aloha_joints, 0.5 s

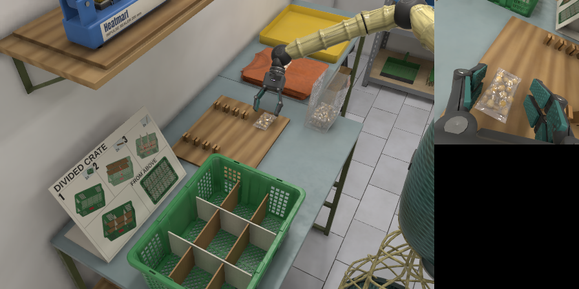R joints 87 57 67 85 147 60 -99, 752 -292 73, -12 75 -65, 99 16 0, 74. Torso joints 713. Camera 234 889 1134, 38 -60 -70, -85 -52 -2
[1.518, 0.994, 1.173, 1.486, 2.559, 1.041, -1.730, 0.66, 0.713]

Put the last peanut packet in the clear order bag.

[1.480, 0.977, 1.171, 1.479, 2.554, 0.999, -1.746, 0.66, 0.713]
